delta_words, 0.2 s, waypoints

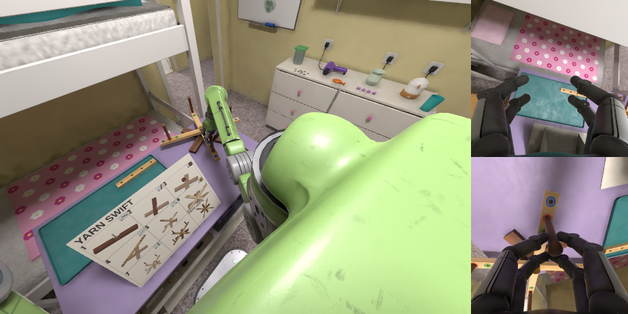R -128 588 585, -22 97 7, -75 -12 -65, 10, tips 18 -8 146, 18 19 148, -18 5 146, -18 -7 146. L -652 264 218, -44 82 37, 46 -14 87, 65, tips 18 40 146, 18 -41 146, -18 -41 147, -18 41 146. Base. Head -50 52. Camera 745, 0 79 61, 100 0 0

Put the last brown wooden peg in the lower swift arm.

R right 3 away 1 tipaway 0 close 10t500507496i500491497m500492497r500508497 L right 0 open 1t500500500i500500500m500500500r500500500 B500501500 E502499
